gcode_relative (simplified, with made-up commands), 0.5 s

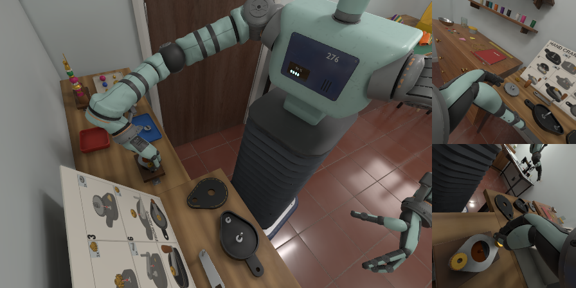R 531 -190 57, 0 0 -100, -31 95 0, 0, tips 26 42 100, 20 48 105, 5 47 105. L 338 324 154, 54 -71 -45, -72 -67 18, 81, tips 13 10 103, 18 -89 104, 3 -89 105. Base. Camera 682 184 601, -50 -42 -76, -71 70 8

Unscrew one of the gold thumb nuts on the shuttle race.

T1 G91 G1 X-0.1 Y0.2 Z0.8 A0.7 B-0.1 C26.0 S0.0
T1 M100 (thumb) -0.8 -2.9 0.9
T1 M100 (index) -0.4 1.4 1.1
T2 G91 G1 X-0.4 Y-0.3 Z0.2
M100 (base) -0.2 -0.3 0.0
